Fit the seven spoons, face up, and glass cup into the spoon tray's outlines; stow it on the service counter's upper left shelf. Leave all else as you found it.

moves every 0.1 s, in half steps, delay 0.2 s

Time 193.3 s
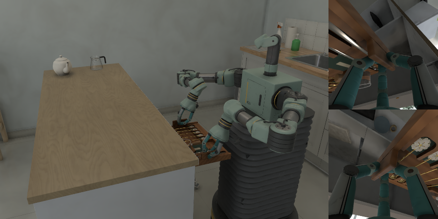C524 R519681607456588484532499405004t500485645i506506643m496506645e531638684 L547681524455588485532500405004t500515645i504495646m494494643e604627469

R502548502t501528480e500554498 L502548502t499470480e500554500
R502548502t501528480e500554498 L502548500t499470480e500554500
R502550502t501528480e500556498 L502550500t499470479e500556500
R502550502t501528480e500556498 L502550500t499470479e500556500
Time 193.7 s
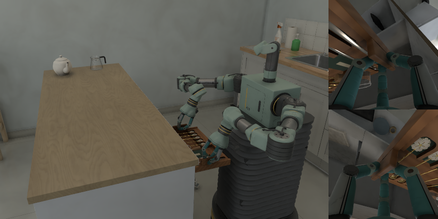C524 R519690607456588484532499405004t500485645i506506643m496506645e531646684 L547690524456588485532501405004t500515645i504495646m494494643e604636469

R502548502t501528480e500554498 L504550501t499470479e500556500
R502546502t501528480m519474478e500552498 L504546501t499470479e500552500
R502546502t501528480e500552498 L504546501t499470479e500552500
R502548502t501528480e500554498 L502548500t499470479e500554500
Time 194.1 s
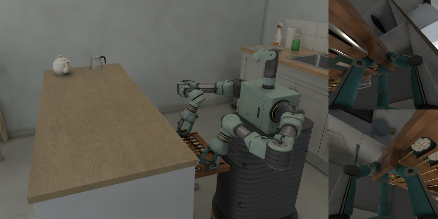C524 R519699607456588484532499405004t500485645i506506643m496506645e531655684 L547699524455588485532501405004t500515645i504495646m494494643e604645469

R502552502t501528480e500556498 L502550500t499470479e500556500
R502552502t501528480e500558498 L502552500t499470479e500558500
R502552502t501528480e500556498 L504552501t499470479e500556500
R502550502t501529480e500554498 L504550501t499470479e500556500
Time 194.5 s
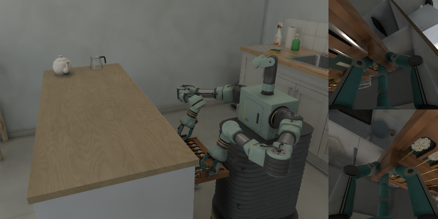C524 R519708607456588484532499405004t500485645i506506643m496506645e531664684 L547707524455588485532501405004t500515645i504495646m494494643e604653469

R502550502t501529480e500556498 L504550501t499470479e500556500
R502550502t501529480e500556498 L502550500t499470479e500556500
R502550502t502529480m519473479e500556498 L502550500t499470479e500556500
R502550502t502529480e500556498 L502550500t499470479e500556500
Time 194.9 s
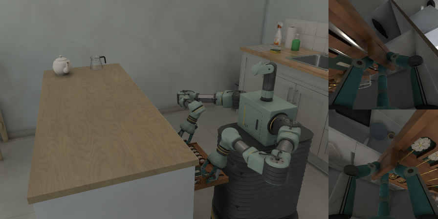C524 R519717607456588484532499405004t500485645i506506643m496506645e531673684 L547717524455588485532501405004t500515645i504495646m494494643e604662469

R502552502t502529480e500556498 L502550500t499470479e500556500
R502552502t502529480e500558498 L502552500t499470479e500556500
R502550502t502529480e500556498 L502550500t499470479i481526479e500556500
R502542502t502529480e500550498 L504544501t499470479e500550500
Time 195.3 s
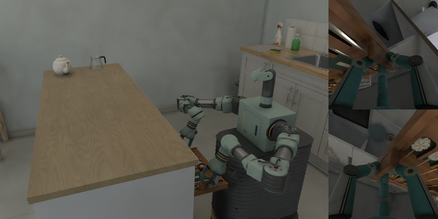C524 R519726607456588484532499405004t500485645i506506643m496506646e531682684 L547726524455588485532501405004t500515645i504495646m494494643e604672469

R502534502t502529480e500542498 L504534501t499470479e502544502
R502526502t502529480e499536496 L504526501t499470479e500534500
R502518502t502529479e499528496 L502518500t499470479e500526500
R502510502t502529479e500516498 L502510500t498470479e500516500
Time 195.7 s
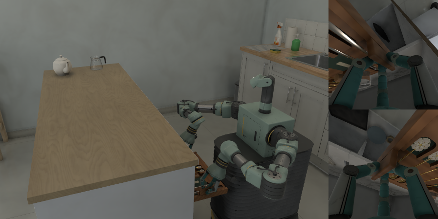C524 R519734607456588484532499405004t500485645i506506643m496505646e531691684 L547733524455588485532501405004t500515645i504495646m494494643e604680469

Rt502529480 Lt498470479
Rt502529480 Lt498470479
R502496502t502529480 Lt498470479
Rt502529480m518473479 Lt498470479
